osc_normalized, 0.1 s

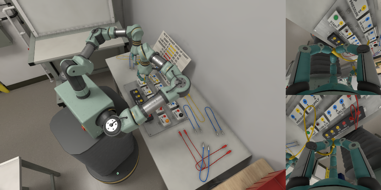R 414 -44 252, 0 0 -100, -100 -9 0, 6, tips 0 -11 145, 9 5 145, -10 5 144. L 501 124 220, -20 -20 -96, 84 -55 -6, 12, tips 0 15 131, 12 -7 131, -11 -6 131. Base. Camera -72 -520 1044, 40 41 -82, 72 -70 0

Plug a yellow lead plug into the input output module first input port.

[-0.003, 0.001, 0.001, 0.000, 0.000, 0.000, 0.70, 0.000, 0.000, 0.000, 0.000, 0.000, 0.000, 0.000, 0.000, 0.000, -0.003, 0.001, 0.001, 0.000, 0.000, 0.000, 1.00, 0.000, 0.000, 0.000, 0.000, 0.000, 0.000, 0.000, 0.000, 0.000, 0.004, 0.009, 0.062]
